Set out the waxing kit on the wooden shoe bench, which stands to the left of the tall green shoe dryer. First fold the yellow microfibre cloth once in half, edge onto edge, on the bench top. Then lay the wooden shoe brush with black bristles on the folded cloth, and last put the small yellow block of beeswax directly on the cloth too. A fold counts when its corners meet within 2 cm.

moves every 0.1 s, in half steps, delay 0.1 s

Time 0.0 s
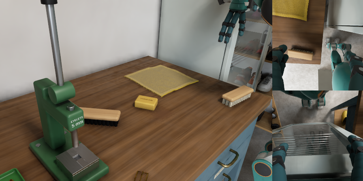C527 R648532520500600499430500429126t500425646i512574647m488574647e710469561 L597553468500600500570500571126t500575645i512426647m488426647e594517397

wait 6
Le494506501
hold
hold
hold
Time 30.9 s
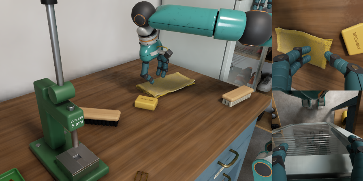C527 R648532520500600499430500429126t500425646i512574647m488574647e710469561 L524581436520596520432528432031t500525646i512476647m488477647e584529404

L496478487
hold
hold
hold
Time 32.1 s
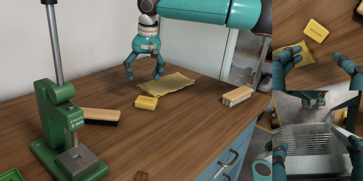C527 R648532520500600499430500429126t500425646i512574647m488574647e710469561 L511578422492599512401494486069t500544646i512458647m488458647e588523400

L462506463491560531500
L460506464488560530500
L460506464485560529500
L461508466483560528500
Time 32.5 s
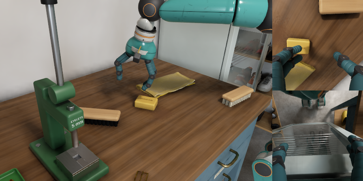C527 R648532520500600499430500429126t500425646i512574647m488574647e710469561 L502580414476597511408474531069t500544646i512458647m488458647e590522399

L460506464481560529500
L460504464479558530500
L462506463475556530500
L462506463474556528500
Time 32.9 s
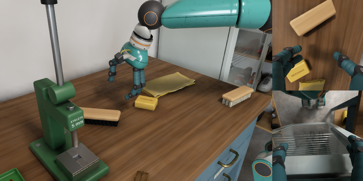C527 R648532520500600499430500429126t500425646i512574647m488574647e710469561 L493581406461592509437466570069t500544646i512458647m488458647e591521398

L460506464471556527500
L461508466469554528500
L461508466467550529500
L464506466468548526500
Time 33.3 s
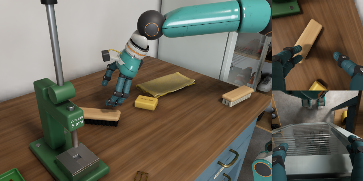C527 R648532520500600499430500429126t500425646i512574647m488574647e710469561 L485582399447585508476477594069t500544646i512458647m488458647e590524398

L468506471468542522500
L472506474472536520500
L476504478477528516500
L483502484482522513500
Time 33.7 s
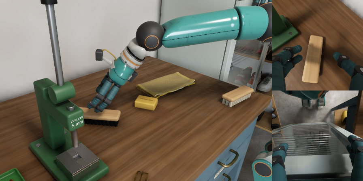C527 R648532520500600499430500429126t500425646i512574647m488574647e710469561 L479583393438578507505495600069t500544646i512458647m488458647e588528398

L489500492488512508500
hold
hold
hold
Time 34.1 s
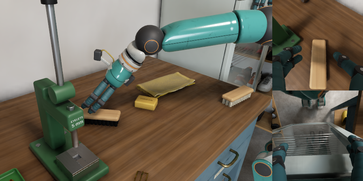C527 R648532520500600499430500429126t500425646i512574647m488574647e710469561 L477583392436577506511501599069t500544646i512458647m488458647e588529398

L505520502502500499500
L509538505
L508550503
L503550501
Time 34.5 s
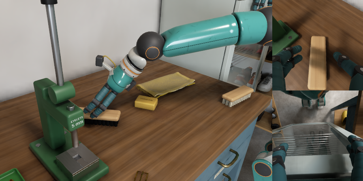C527 R648532520500600499430500429126t500425646i512574647m488574647e710469561 L479589392436577507511500599069t500544646i512458647m488458647e588530397

L501544502
L500532500
L500518500
hold
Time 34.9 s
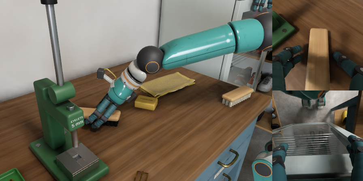C527 R648532520500600499430500429126t500425646i512574647m488574647e710469561 L479597392436577507511500599069t500544646i512458647m488458647e588533397

hold
Lt500496500i500504500m500504500
Lt500495500i500505500m500505500
hold
Lt500495500i500505500m500505500
Lt500495500i500505500m500505500
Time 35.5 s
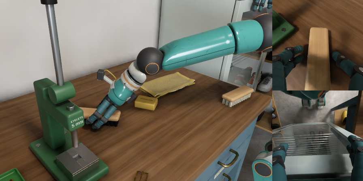C527 R648532520500600499430500429126t500425646i512574647m488574647e710469561 L479597392436577507511500599060t500539646i512462647m488462647e588533397

Lt500495500i500505500m500505500
Lt500495500i500506500m500505500
Lt500494500i500506500m500505500
Lt500494500i500506500m500505500
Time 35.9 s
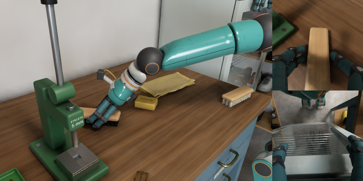C527 R648532520500600499430500429126t500425646i512574647m488574647e710469561 L479597392436577507511500599049t500533646i512468647m488468647e588533397

Lt500494500i500506500m500506500
Lt500499500i500502500m500506500
Li500501499m500506499
Lt500496499i500503499m500501499
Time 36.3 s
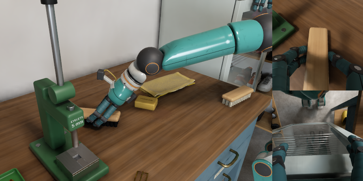C527 R648532520500600499430500429126t500425646i512574647m488574647e710469561 L479597392436577507511500599041t500530646i512471647m488473647e588533397

Lt500492498i500506499m500502499
Lt500488497i500508499m500504499
Li500509498m500506498
Lm500507499
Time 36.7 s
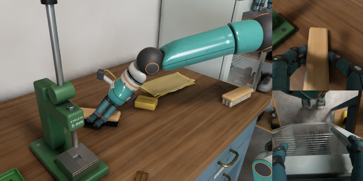C527 R648532520500600499430500429126t500425646i512574647m488574647e710469561 L479597392436577507511500599039t500529646i512471647m488473647e588533397

hold
hold
L500472500
L503444501502498499500
L510416511502492499500
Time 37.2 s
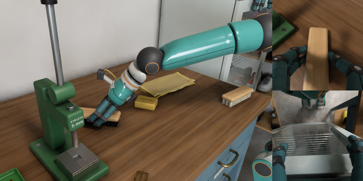C527 R648532520500600499430500429126t500425646i512574647m488574647e710469561 L478593392436577507511500599039t500529646i512471647m488474647e588530397

L523412524500486496500
L542434546499480494500
L560470569499474494500e537410508
L571492583500468496500
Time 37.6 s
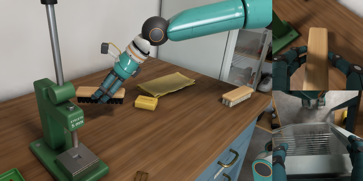C527 R648532520500600500430500429126t500425646i512574647m488574647e710469561 L485578400438578500499500600039t500529646i512471647m488474647e595512398

L574496589500466496500
L578500591500466496500
L579500595501464497500e517436563
L582502596501464497500e509464538
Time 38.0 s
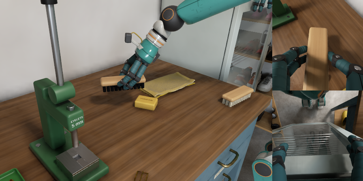C527 R648532520500600500430500429126t500425646i512574647m488574647e710469561 L501577418441579485475500597039t500529646i512471647m488474647e600495410

L581500594500464500500e500494509
L580498592499464503500e488516497
L580500592500464504500e478516519
L573508587498468505500e474512539
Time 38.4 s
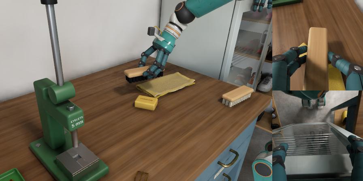C527 R648532520500600500430500429126t500425646i512574647m488574647e710469561 L519578439446579470451500587039t500529646i512471647m488474647e598496413

L564524578497476504500e472510552
L547546555499486503500e470520543
L523560529e474526528
L506562508502498499500e476532514
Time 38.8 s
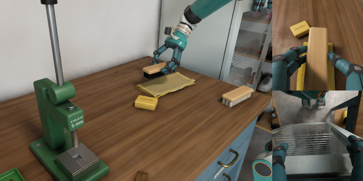C527 R648532520500600499430500429126t500425646i512574647m488574647e710469561 L531585453449576460439500579039t500529646i512471647m488474647e592499423

L499548503e483524506
L498526501e490514503
L500510500e496504502
hold
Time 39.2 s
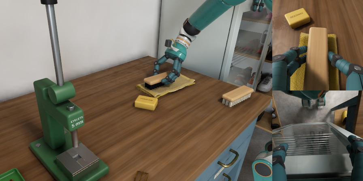C527 R648532520500600499430500429126t500425646i512574647m488574647e710469561 L531593453449577460438500579039t500529646i512471647m488474647e589503424

L500500500
hold
L500502500
L500506500t500491498m500506498
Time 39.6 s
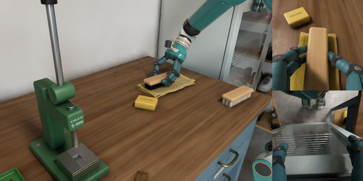C527 R648532520500600499430500429126t500425646i512574647m488574647e710469561 L531594453449577461438500579039t500529646i512471647m488474647e589503424

L500506500t500496499i500504499m500503499
Lt500501500i500499500m500499500
Lt500502500i500498500m500498500
Lt500503500i500497500m500497500
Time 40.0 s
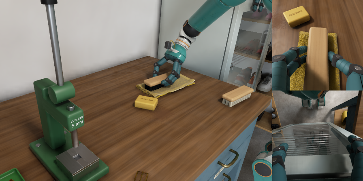C527 R648532520500600499430500429126t500425646i512574647m488574647e710469561 L531595453449577461438500579042t500530646i512470647m488473647e589503425

Lt500503500i500496500m500496500
Lt500508500i500492500m500490500
Lt500506500i500494500m500492500
hold
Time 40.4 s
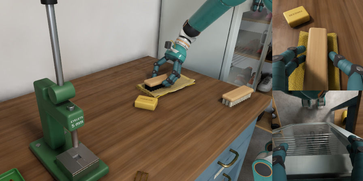C527 R648532520500600499430500429126t500425646i512574647m488574647e710469561 L531594453449577461438500579055t500537646i512464647m488465647e589503425

Li500499500
Lt500501500
L502484499t500509500i500492500m500491500
L505460497t500517500i500483500m500483500
L499446485509494496500t500517500i500483500m500483500
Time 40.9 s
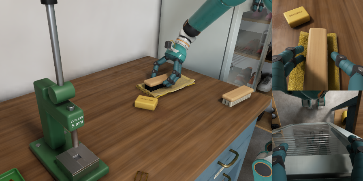C527 R648532520500600499430500429126t500425646i512574647m488574647e710469561 L531592453449577461438500579066t500542646i512459647m488459647e590502422

L490446465523484489500
L480456450532478484500e501594377
L474478442533474482500e493636390
L470496434532472480500e496628424
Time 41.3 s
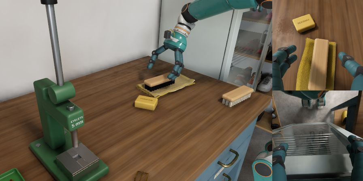C527 R648532520500600499430499429126t500425646i512574647m488574647e710469561 L529582446460587470429492570094t500556646i512445647m488445647e591520399

L467504427532470475500
L462502418533466473500
L462504423533464473500
L465506433528468475500
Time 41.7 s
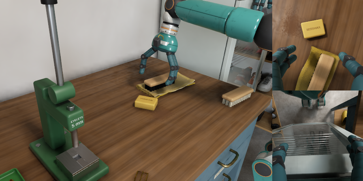C527 R648532520500600499430499429126t500425646i512574647m488574647e710469561 L522582430483598486413492549094t500556646i512445647m488445647e591533393

L471504445521474479500
L476500456514478484500
L484500472508486489500
L494502487504494494500
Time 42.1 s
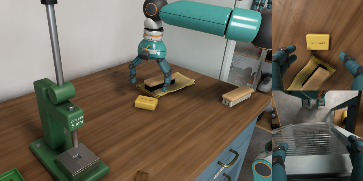C527 R648532520500600499430500429126t500425646i512574647m488574647e710469561 L517583419499600499405499531094t500556646i512445647m488445647e588532398

hold
hold
hold
L499520498499502503500
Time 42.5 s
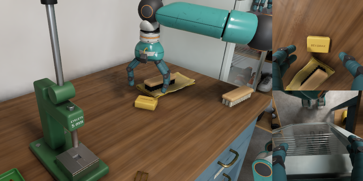C527 R648532520500600499430500429126t500425646i512574647m488574647e710469561 L516583418501600500404501529094t500556646i512445647m488445647e587533398

L499542498
L500554500498502501500
L500552500
L500546500
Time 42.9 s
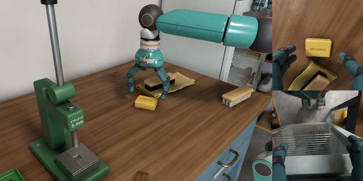C527 R648532520500600499430500429126t500425646i512574647m488574647e710469561 L516592418500600499405500531094t500556646i512445647m488445647e588536396

L500534500
L500518500
L500506500
hold
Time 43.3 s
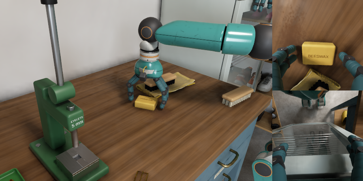C527 R648532520500600499430500429126t500425646i512574647m488574647e710469561 L516598418500600499405500531094t500556646i512445647m488445647e588538396

Lt500495500i500503500m500503500
Lt500494500m500504500
Li500504500m500504500
Li500504500m500504500
Li500504500m500504500
Lt500499500i500504500m500504500
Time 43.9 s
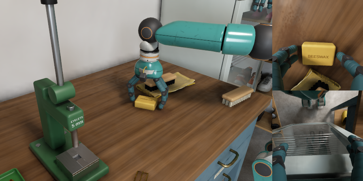C527 R648532520500600499430500429126t500425646i512574647m488574647e710469561 L516598418500600499405500531083t500551646i512450647m488451647e588538396

Lt500498500i500504500m500504500
Lt500497500i500504500m500505500
Lt500497500i500504500
Lt500497500i500504500m500505500
Lt500497500i500504500m500505500
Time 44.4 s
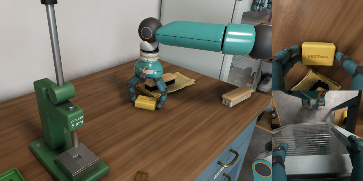C527 R648532520500600499430500429126t500425646i512574647m488574647e710469561 L516598418500600499405500531075t500547646i512455647m488456647e588538396

Lt500497500i500505500m500505500
Lt500497500i500505500m500505500
Lt500497500i500505500m500505500
Lt500501500i500505500m500500499
Lt500499500i500501500m500501500
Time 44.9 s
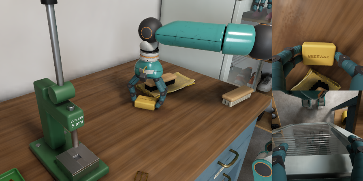C527 R648532520500600499430500429126t500425646i512574647m488574647e710469561 L516598418500600499405500531068t500546646i512461647m488460647e588538396

Lt500495499i500502499m500503499
Lt500490499i500504499m500506499
Lt500490499i500506499m500507499
Lt500490499i500508499m500508499
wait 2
L500474500
L501446502500502500500
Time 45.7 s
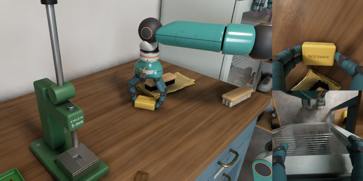C527 R648532520500600499430500429126t500425646i512574647m488574647e710469561 L516596418500600499405500531066t500544645i512461646m488461646e588538396

L507420510501508502500e505460502
L517414521500514500500e507462501
L534438542500520500500e510478493
L546470562500522500500e511500486
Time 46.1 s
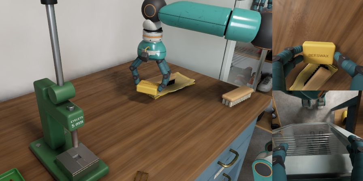C527 R648532520500600500430500429126t500425646i512574647m488574647e710469561 L520580423499600500408499540066t500544645i512461646m488461646e589530396

L557494572499524498500
L562494586500528500500
L570502593500530500500
L570500597500530500500
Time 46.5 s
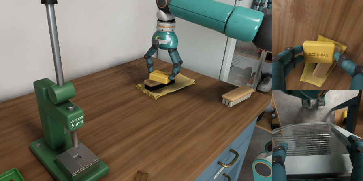C527 R648532520500600500430500429126t500425646i512574647m488574647e710469561 L533580441499600499418499557066t500544645i512461646m488461646e590532394

L570500597500532500500
L570500597500532500500
L564510591502528499500e513386549
L554526578502522499500e514394562
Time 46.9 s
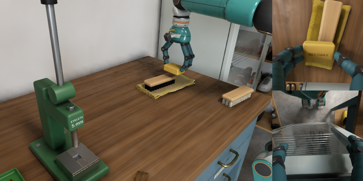C527 R648532520500600500430500429126t500425646i512574647m488574647e710469561 L549582463499600499434500576066t500544645i512461646m488461646e591516401

L540548560502516499500
L518562533502508499500
L503560512
L498548501
